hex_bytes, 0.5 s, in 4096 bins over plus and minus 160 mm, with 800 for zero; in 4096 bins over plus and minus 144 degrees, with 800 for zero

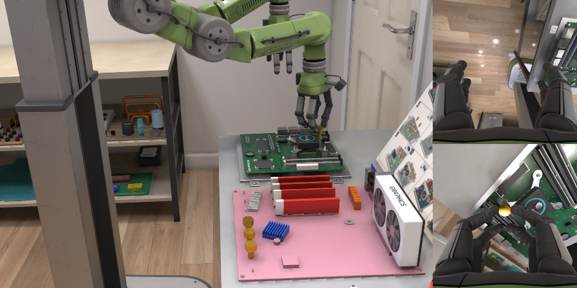R 240 520 1278, 3 100 1, -67 3 -74, 18, tips 18 -17 147, 18 17 146, -18 11 145, -18 -11 145. L 173 420 1534, 0 100 0, 6 0 -100, 126, tips 18 74 147, 18 -74 147, -18 -74 147, -18 74 147. Base. Camera 588, -2 41 91, 100 4 0

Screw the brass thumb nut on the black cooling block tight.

877738801804815B75F897FA7E380980081B8048008218038007DE803800800800800800800000800800800800800800800800800800800800800800800
